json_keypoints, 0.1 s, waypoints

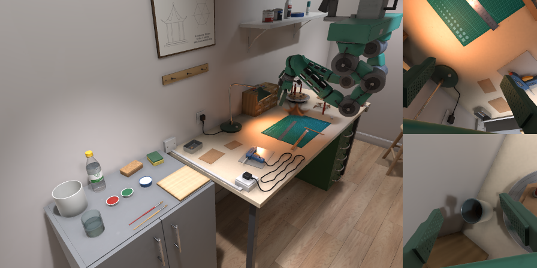R 618 -323 944, 63 -26 -73, -69 -63 -37, 89. L 308 300 1021, 25 5 -97, -61 79 -12, 104. Base. Camera -446 1691 1636, 64 -60 -48, -70 -71 -5
{"right": {"points": [542.9, -292.5, 1032.1, 655.9, -289.3, 964.2, 580.9, -357.5, 923.9]}, "left": {"points": [277.1, 294.3, 1137.3, 270.0, 348.6, 1013.9, 345.2, 251.2, 1029.0]}, "base": [0.0, 0.0, 0.000]}

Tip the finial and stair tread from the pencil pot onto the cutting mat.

{"right": {"points": [555.9, -275.0, 994.8, 669.0, -259.6, 928.6, 618.0, -355.0, 910.2]}, "left": {"points": [259.6, 352.1, 1136.6, 241.1, 404.6, 1013.5, 334.8, 324.7, 1027.7]}}
